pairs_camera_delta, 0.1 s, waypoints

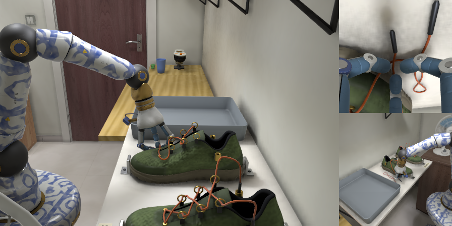R -34 123 949, 26 94 24, 80 -35 50, 16, tips 0 -16 133, 13 8 132, -14 8 132. Base. Camera 1567, 1 -93 -37

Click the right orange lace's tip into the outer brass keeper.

position x=+0 y=+16 z=+7 rotation rx=+0.1 ry=-0.9 rz=+0.2 grip=+1 thumb thumb_x=+0 thumb_y=+0 thumb_z=+0 index index_x=+0 index_y=+0 index_z=+0 middle middle_x=+0 middle_y=+0 middle_z=+0 | base forward=+1 left=+0 turn_left=+0.0
